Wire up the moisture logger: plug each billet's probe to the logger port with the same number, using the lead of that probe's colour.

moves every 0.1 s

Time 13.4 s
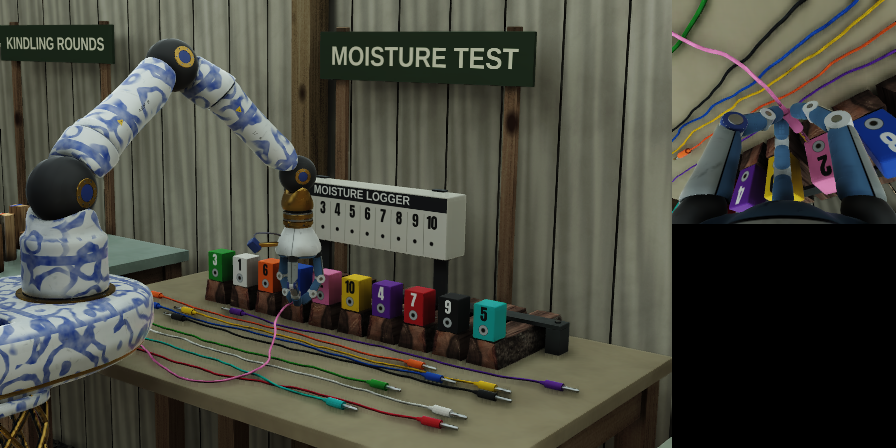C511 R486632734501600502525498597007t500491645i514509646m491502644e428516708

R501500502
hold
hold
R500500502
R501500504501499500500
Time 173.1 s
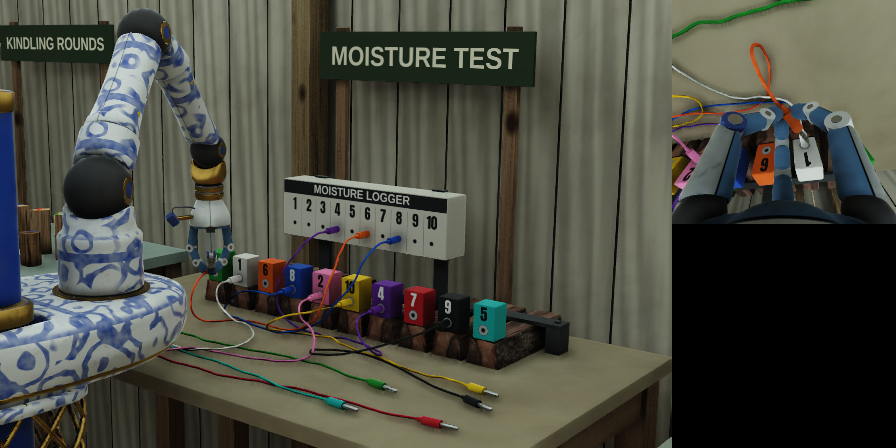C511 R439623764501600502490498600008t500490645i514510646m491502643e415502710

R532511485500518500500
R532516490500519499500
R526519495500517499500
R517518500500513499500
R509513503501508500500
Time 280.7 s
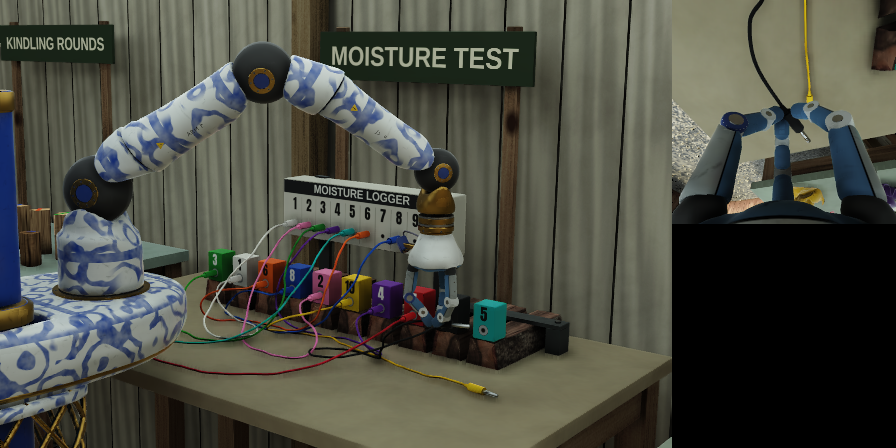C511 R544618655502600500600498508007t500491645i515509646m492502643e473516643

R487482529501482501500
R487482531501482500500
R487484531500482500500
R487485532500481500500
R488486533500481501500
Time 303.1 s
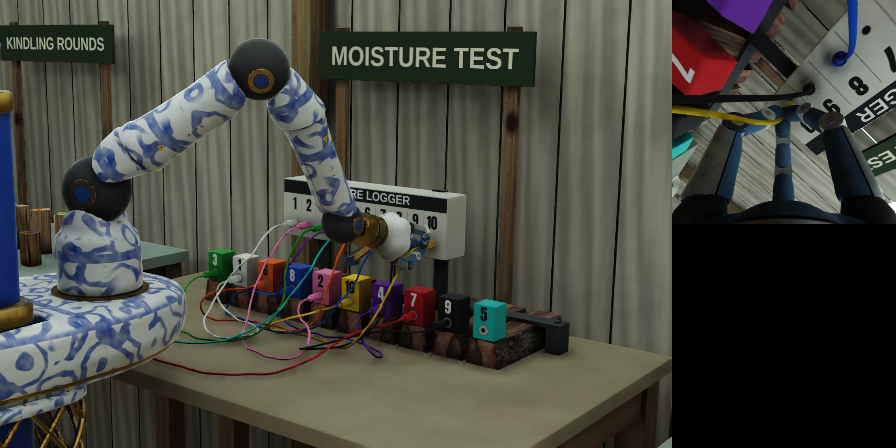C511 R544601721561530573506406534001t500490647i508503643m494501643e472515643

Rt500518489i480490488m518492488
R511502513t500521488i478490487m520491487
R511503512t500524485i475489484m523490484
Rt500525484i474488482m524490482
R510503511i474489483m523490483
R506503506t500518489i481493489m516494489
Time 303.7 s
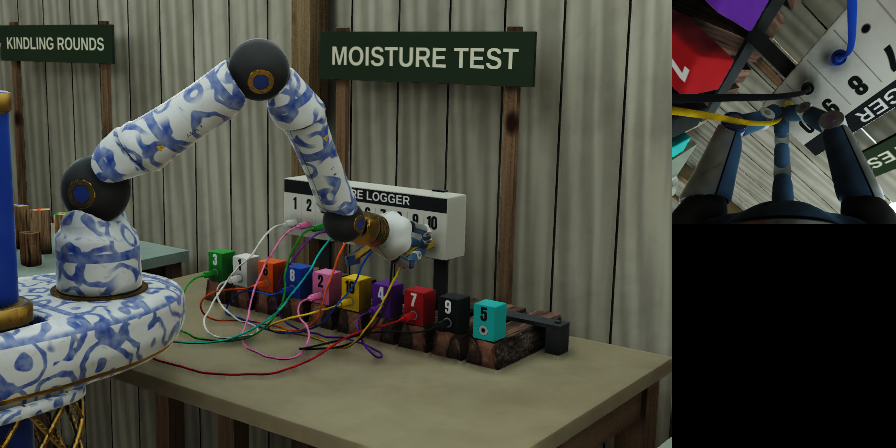C511 R545600722561530573506406534001t500489647i509502643m495500643e473516643

R501503500t500504496i496501499m501503499
R499501492497500502500t500493500i507507504m490509504
R499497486494500504500t500491500i509508504m488509504
R500487483490500508500t500490501i510507503m488508503
R498479484488500510500t500496501i505504502m494504502
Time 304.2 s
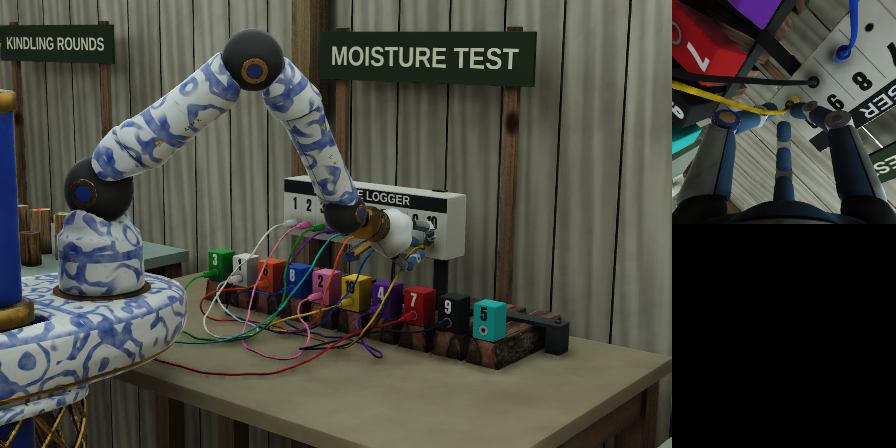C511 R544599717558539571511409541020t500481646i516509646m485509646e468510642

R486477487489498506500i501501500m499501500
R472480491492496501500i499499500e471474494
R458487497493493498500
R449494502493492498500
R445499506493491497500
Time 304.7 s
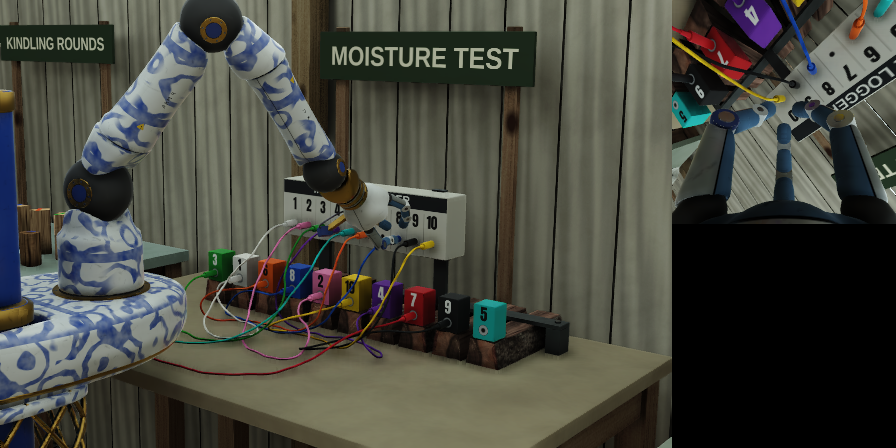C511 R528591713552552568510418556023t500481647i517510647m483510646e452496641

R445502507492490497500
R445504508491489497500
R446506510491489498500
R455508516490487497500
R464509523489486497500
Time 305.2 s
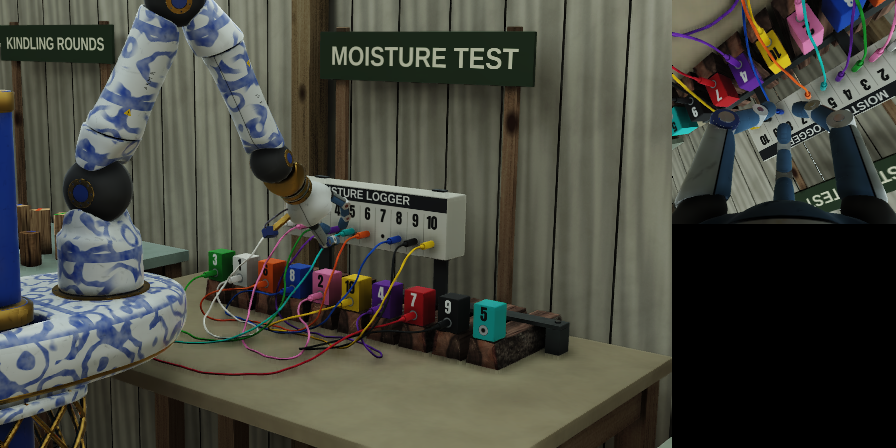C511 R501593719542560567494428569023t500481647i517510647m483510646e438487650

R467511529487485497500
R465511532487485497500
R462510533487485497500
R459510533488486497500
R456510532489487497500
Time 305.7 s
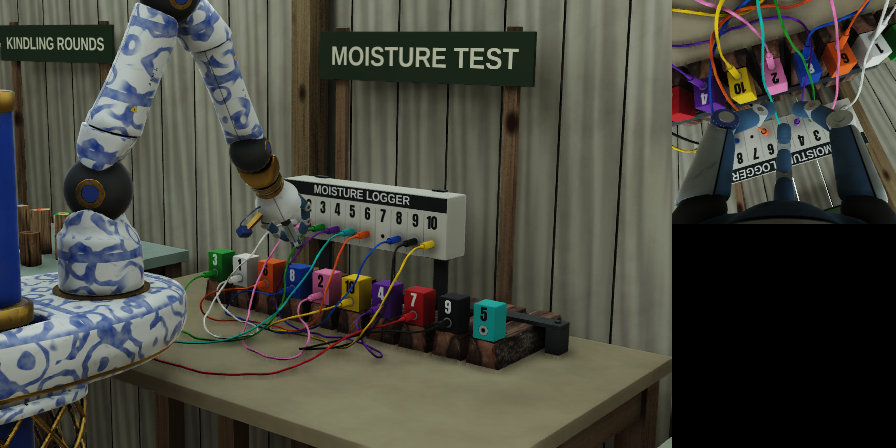C511 R481599735529573561471446579023t500481647i517510647m483510646e434486661

R454510530490488498500
R452508526490488499500
R450508522490489499500
R449508518491489498500
R447509515491488499500
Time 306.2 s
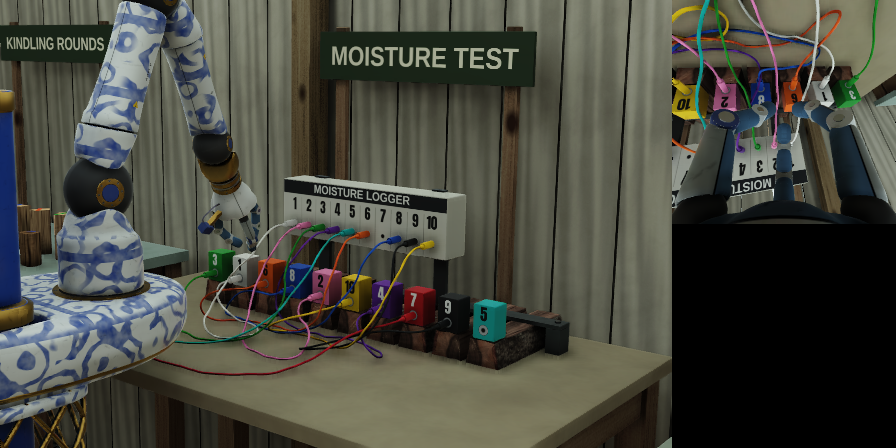C511 R456604747520583552453462579022t500481647i517510647m483510646e424484674

R446508511491488499500
R446508507490489499500
R444509503490488499500
R444510499490487499500
R446510494490487499500
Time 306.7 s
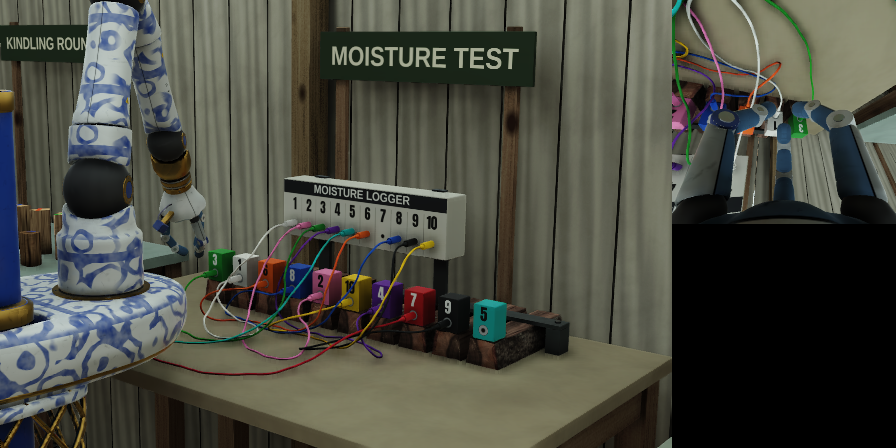C511 R427609750512591540436476573022t500481647i517510647m483510646e408484681

R446510490490486499500
R447511485489485500500
R450512482489484500500
R454513481489484500500
R456513483488484500500
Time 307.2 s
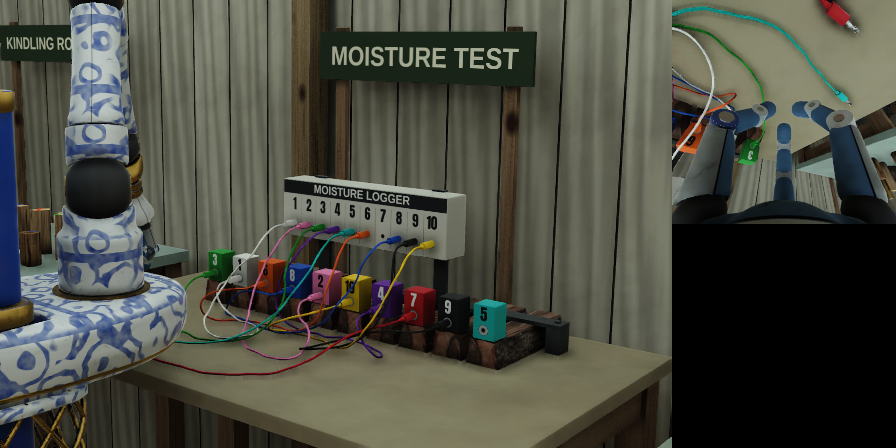C511 R401615742505597525418490556022t500481647i517510647m483510646e399485684

R458513494488484501500
R458514505489483501500e489513527
R459515510489483501500
R461515510490484500500
R470514508492487500500
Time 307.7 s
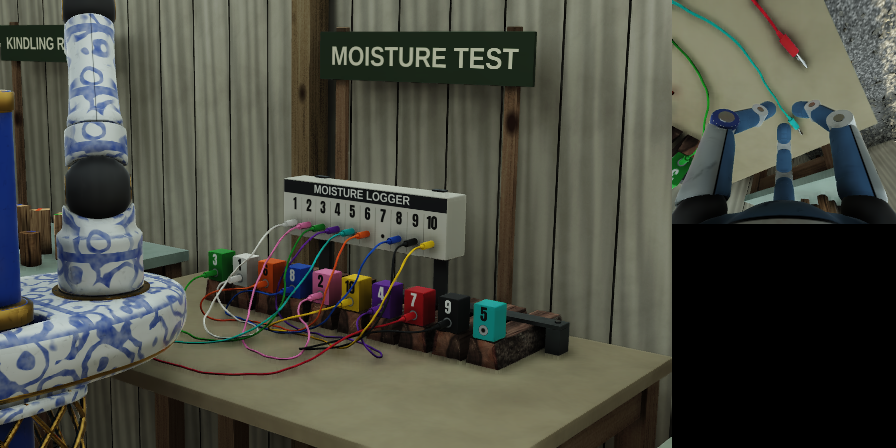C511 R379623742501600505405499531022t500481647i517510647m483510646e393492697

R479513506494490501500
R490508503
hold
hold
hold
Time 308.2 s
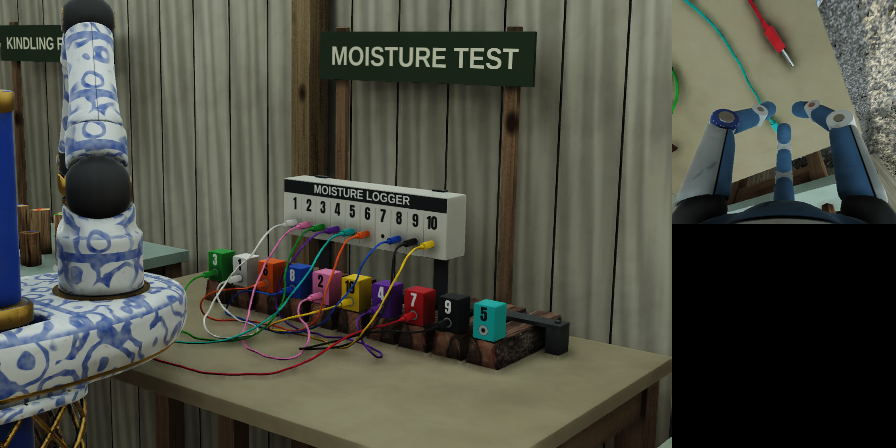C511 R373627744500600500403500523022t500481647i517510647m483510646e392496702

R500499500500499500500 B500499500
B498493500
B493481500
B489469500
B487463500
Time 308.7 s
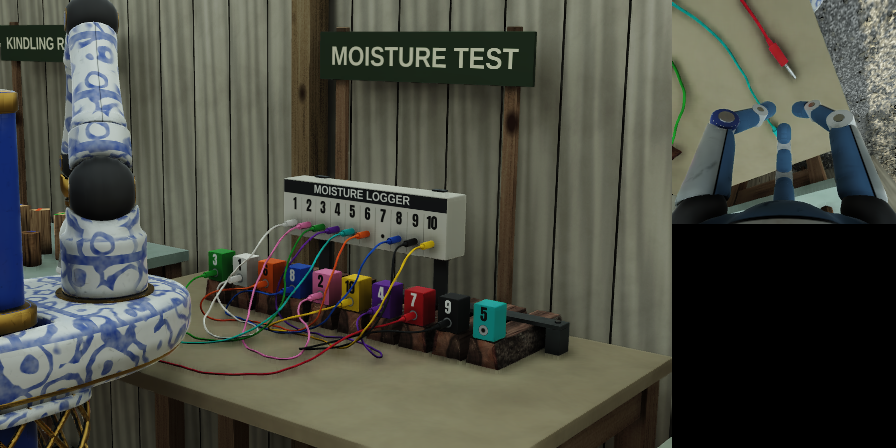C511 R377627737500600500402500522022t500481647i517510647m483510646e396496696

R501500499 B488464501
B490470501
B494481500
hold
hold
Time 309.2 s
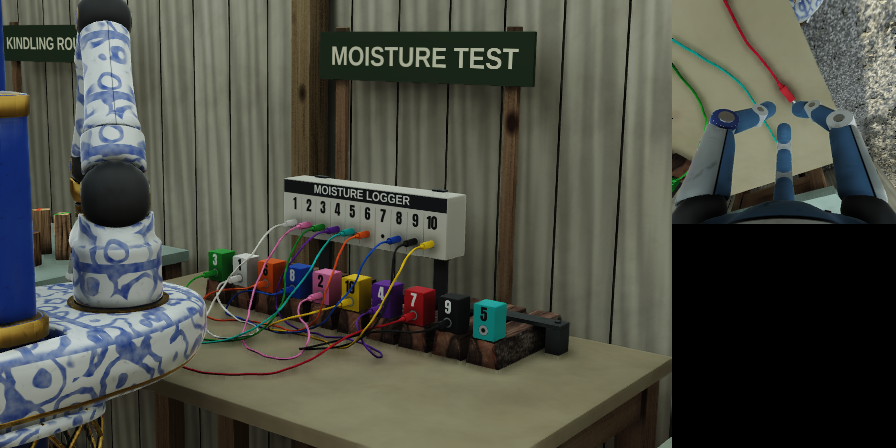C511 R384626725500600500402500522022t500481647i517510647m483510646e403496684

hold
hold
hold
hold
R502513501
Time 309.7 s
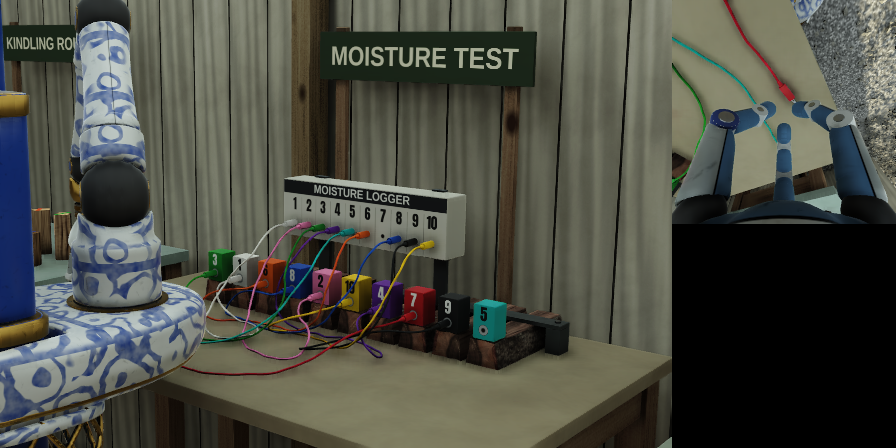C511 R384627726500600500402500522022t500481647i517510647m483510646e402496684

R503526501500499500500
R503533501
R501533500500499500500
R501530499501499500500
R501525500501499500500
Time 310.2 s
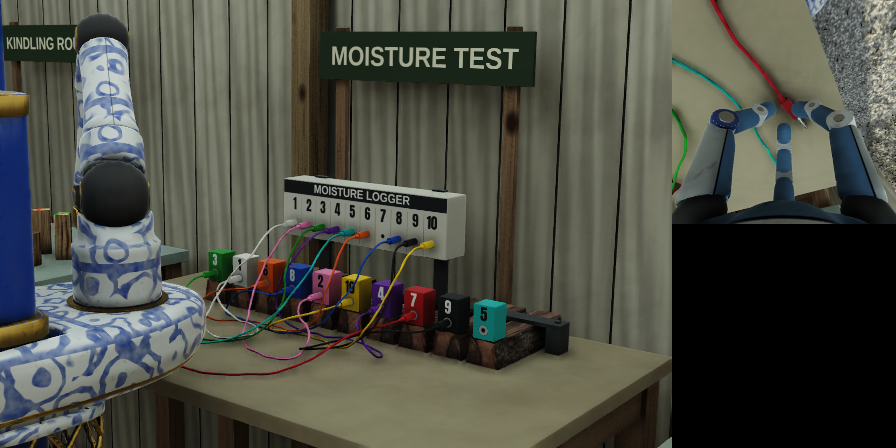C511 R385642726500600500402500520022t500481647i517510647m483510646e399506695

R500518500500499500500
R500512500500499500500
R500506500
hold
hold
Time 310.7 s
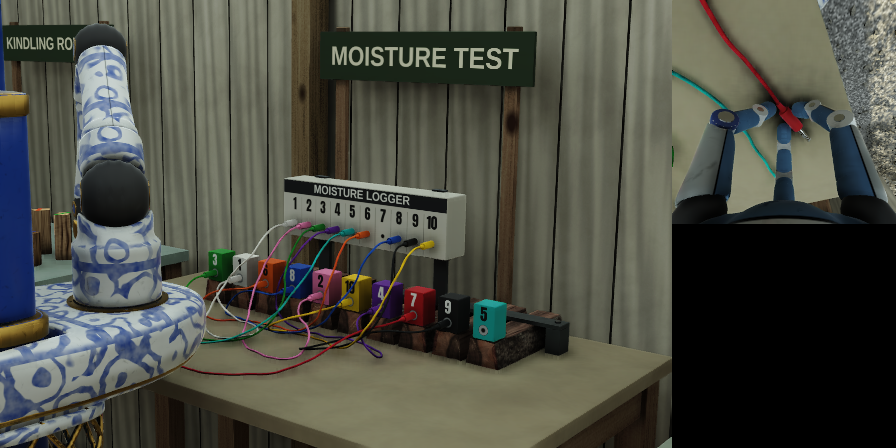C511 R385647726500600500402500519022t500481647i516510646m484510646e398509698

Rt500505500i496497500m503498500
hold
Rt500505500m503498500
R500504500i501500500m499500500
Rt500504498i495497498m505498498
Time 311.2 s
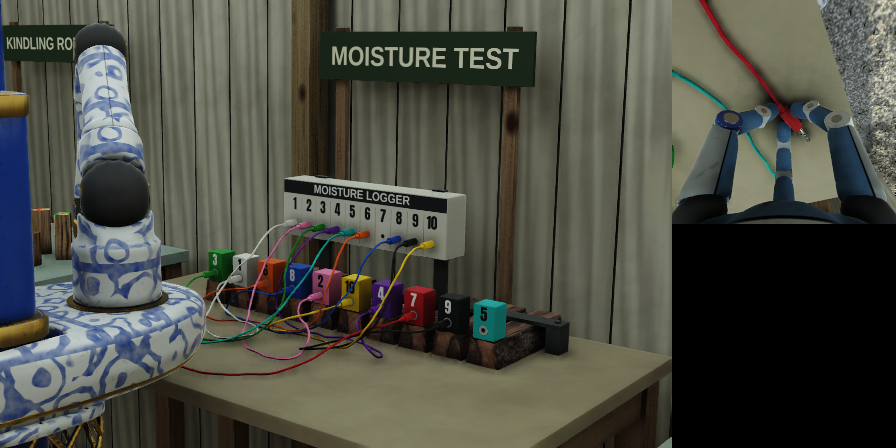C511 R385647726500600500402500519017t500484647i515509647m485508646e398509698

Rt500508496i489494495m510495495
Rt500510495i485491492m514493493
Ri486492493
Rt500508496
hold
R501501501t500508496
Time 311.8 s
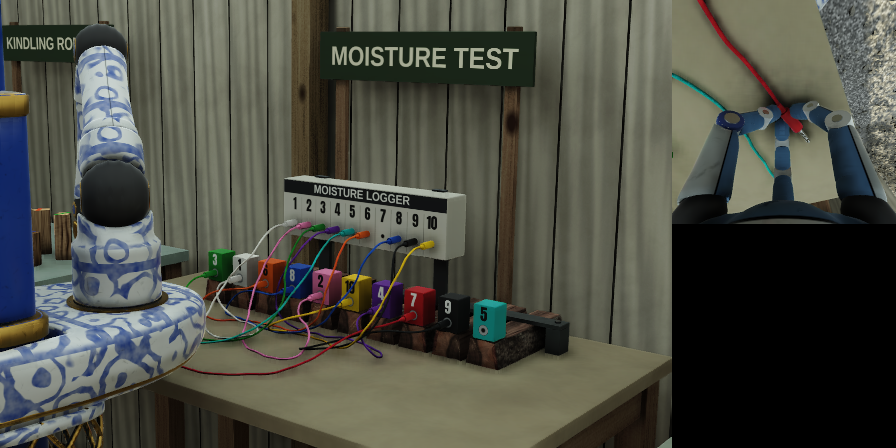C511 R385648726500600500402500519010t500488645i514508645m489503644e398509698

R501499501
R502493502500502500500
R505483502500505500500
R512472503501509500500
R523463503501514500500
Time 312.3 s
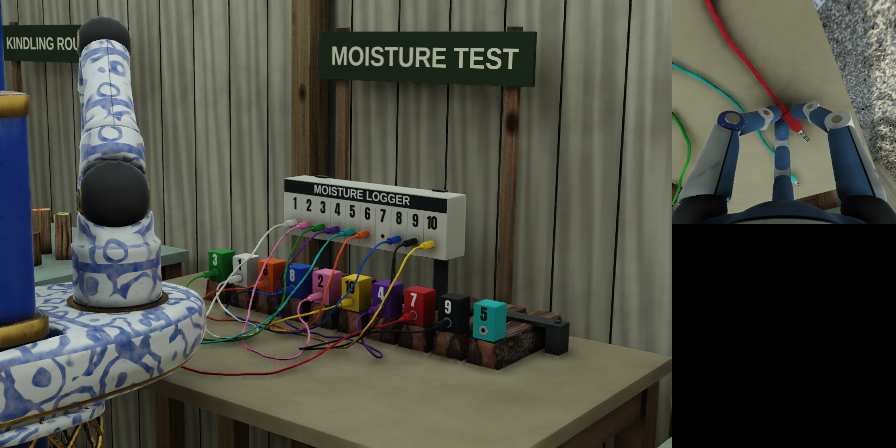C511 R387641727500600500403500526010t500488645i514509646m490503644e401505694

R532460502500517500500
R539462501500517500500
R543467499500517500500
R545471499500517500500
R547474499499517499500
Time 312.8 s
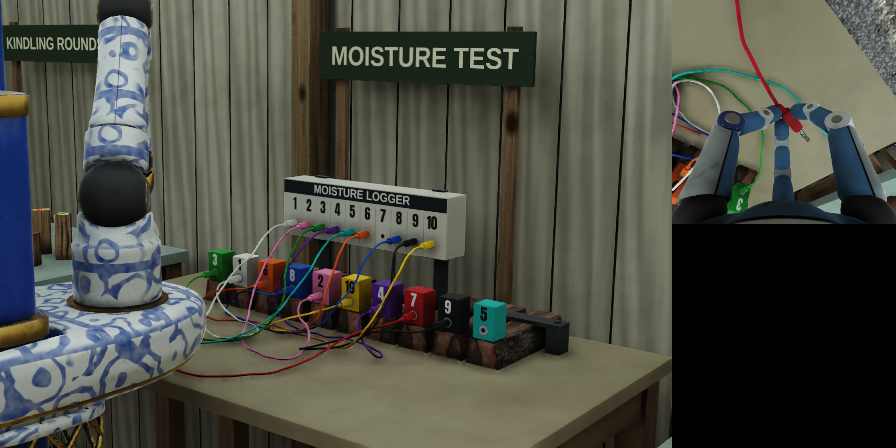C511 R408622727499600501416499554010t500489645i514509646m490503644e414492680

R548476499500517499500
R550478498500517500500
R550480497500517500500
R551481498500517499500
R551482498500517499500
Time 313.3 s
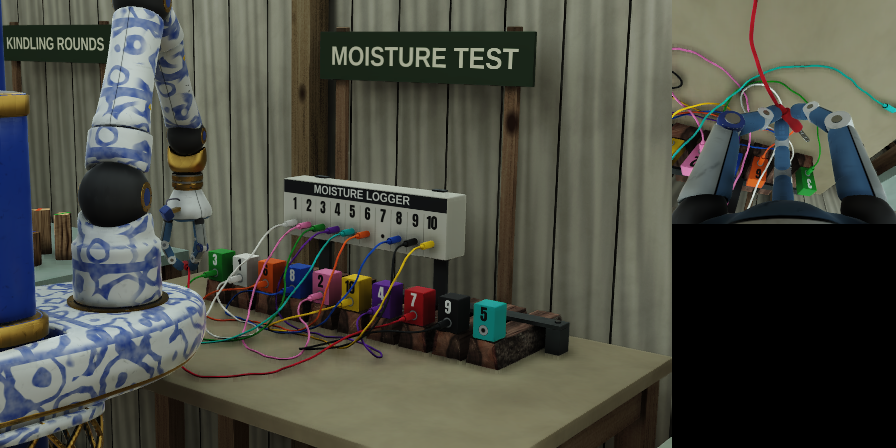C511 R434611726500600502437499577009t500489645i514509646m490503643e422488671

R551484499500516500500e509499496
R552485499500517500500
R552486499500517499500
R553488499500517499500
R553489500500517499500
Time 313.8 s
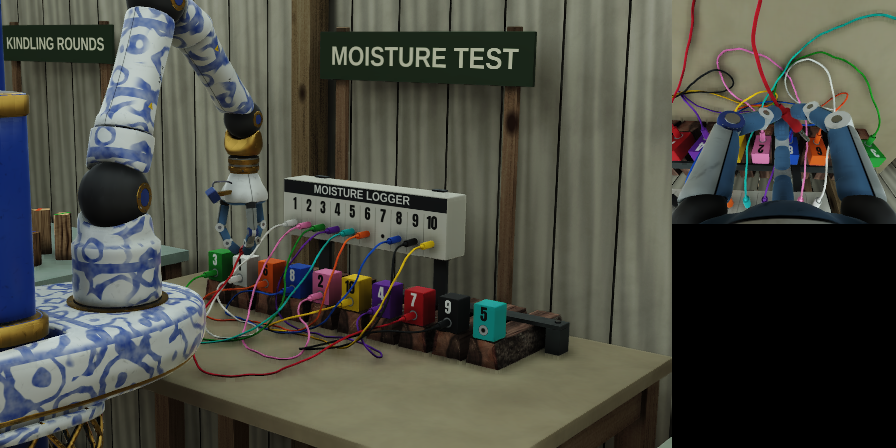C511 R462603725500600502463498593009t500489645i514509646m490502643e429488671

R553490501500517499500
R553491502500517499500
R553492502500516500500
R554494504501517500500
R554496505501517499500
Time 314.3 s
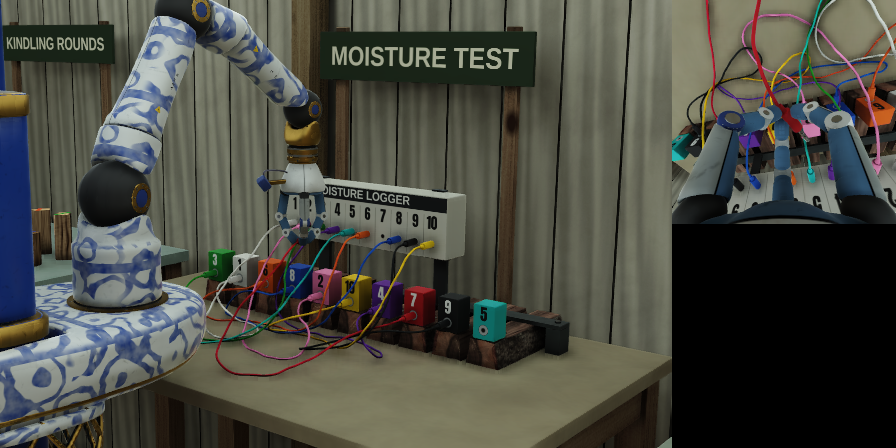C511 R490598726500600502493498600009t500489645i514509646m490502643e439494676

R553499508500517499500
R552502512500517499500
R545505515501515499500
R532507516501511499500
R518507512501507499500
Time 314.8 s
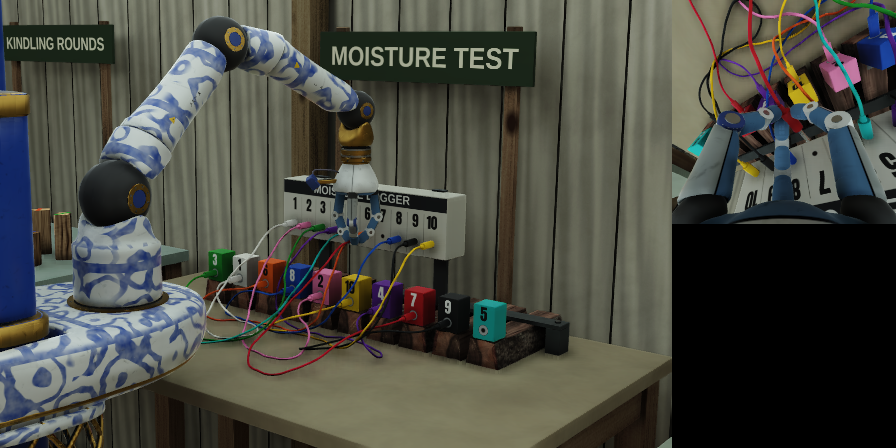C511 R514600732501600502521498598009t500489645i514509646m490502643e453507686

R507504506
hold
R500499500
hold
hold
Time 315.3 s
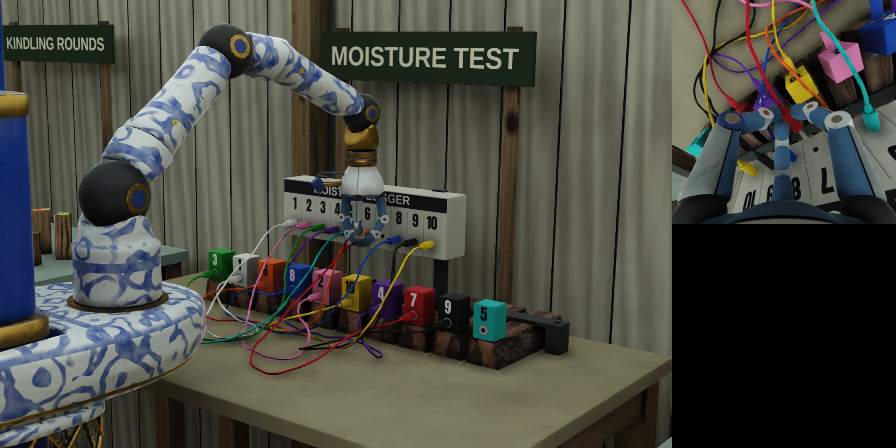C511 R516601734502600502523498597009t500489645i514509646m490502643e454509687

R502499504501501499500
R505498508i487490492
R506498509
R506499508
R505500507
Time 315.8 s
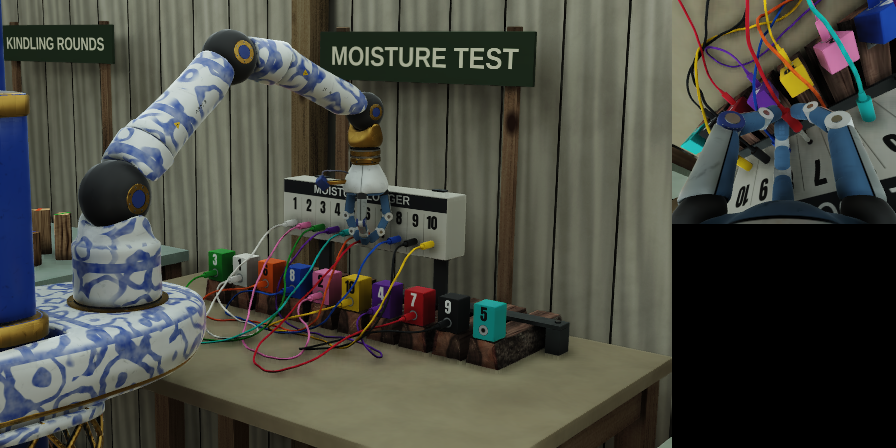C511 R519600738502600503524497597009t500489645i514509646m490502643e456511688

R505500507501500499500
R504500506505500496500
R503501504509500493500
R503500503507500495500
R504499505
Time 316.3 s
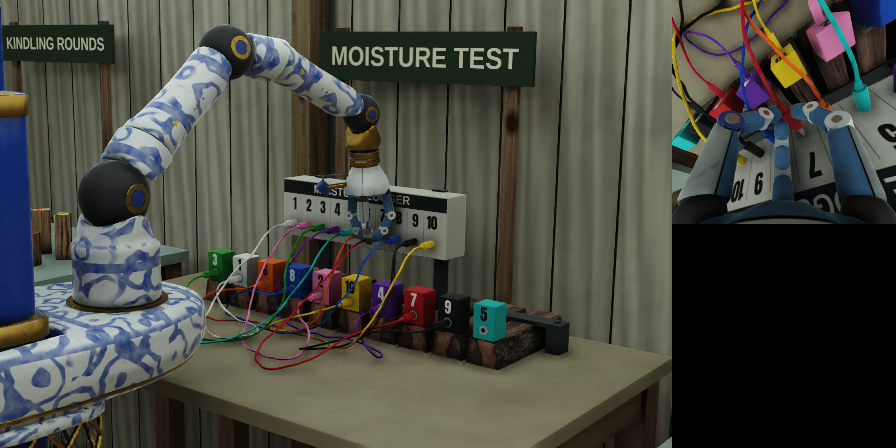C511 R521601740509599511524487596009t500488645i514509646m491502643e455509687

R506500507
R506500508
hold
hold
R502499503
hold
